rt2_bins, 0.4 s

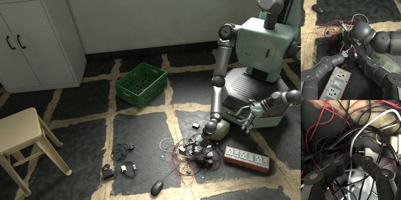R 660 -64 36, 47 -13 -87, 0 -99 15, 0, tips 0 -9 146, 23 86 142, 0 8 149, -23 85 142. L 486 103 368, 50 -58 -64, -77 -64 -1, 22, tips 0 21 145, 23 -103 129, 0 -18 146, -23 -103 129. Camera 1421 383 1405, -48 -54 -69, -68 73 -9

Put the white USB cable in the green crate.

0 129 117 137 127 131 146 255 128 128 128 128 127 128 128 128 128 128 128 128 128 128 128 128 128 128 212 128 128 128 128 128 128 128 128 128 128 128 128
